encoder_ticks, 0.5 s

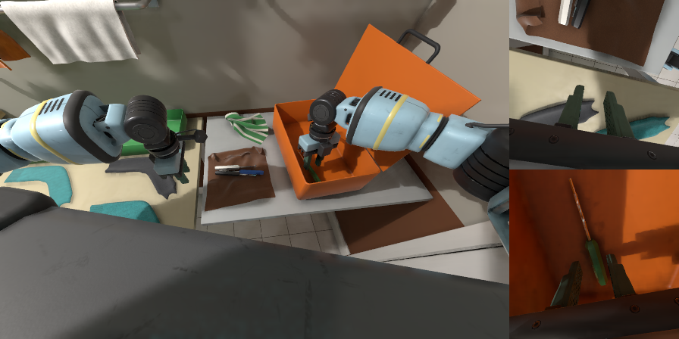R joints 108 22 -98 77 90 -86 27, 538 -131 827, -15 -9 -99, 48 -88 1, 35. L joints 97 60 -81 126 78 -89 -9, 403 259 874, 1 0 -100, -96 -29 0, 29. Torso joints 415. Base. Head 9 57. Camera 178 11 1308, 53 9 -84, 16 -99 0
3276,2293,931,2924,3067,1065,2359,35,3153,2731,1126,3476,2937,1034,1951,29,415,0,0,2048,2154,2699

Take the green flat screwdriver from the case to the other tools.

3263,2292,928,2915,3057,1075,2354,35,3153,2731,1126,3477,2937,1034,1951,29,415,0,0,2048,2153,2699
